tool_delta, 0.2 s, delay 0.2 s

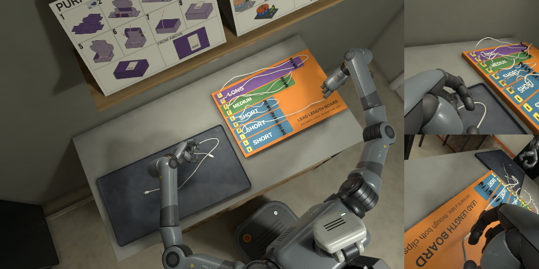R 531 1432 632, 0 100 0, -82 0 -57, 11, tips 18 27 108, 26 66 109, 6 44 75, -13 40 67. L -90 1392 332, 76 64 -7, 6 -18 -98, 11, tips 17 -27 107, 26 -65 109, 6 -44 75, -13 -40 67. Base. Camera 1508, -5 96 29, 100 5 0

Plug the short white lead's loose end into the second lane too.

R503500486499500551499t500499500i501500500m500500499r500500500 L500500500500500500499t500501500i500500500m500500500r500500500 B500500500
